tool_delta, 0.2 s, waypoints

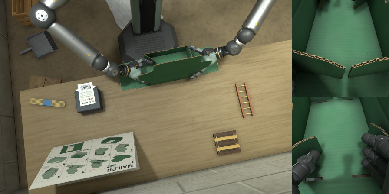R 36 1109 368, 84 52 17, 20 0 -98, 67, tips 0 -42 145, 23 40 147, 0 43 147, -23 42 147. L 240 1115 409, -85 50 -17, -19 1 98, 126, tips 0 95 132, 23 -83 140, 0 -77 144, -23 -76 146. Base. Camera 2009, 0 98 20, 100 0 0

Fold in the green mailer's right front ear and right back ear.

R499500500500500500503t500497500i500502500m500500500r500500500 L496503503499500499500t500482511i500501500m500512504r500521506 B500500500
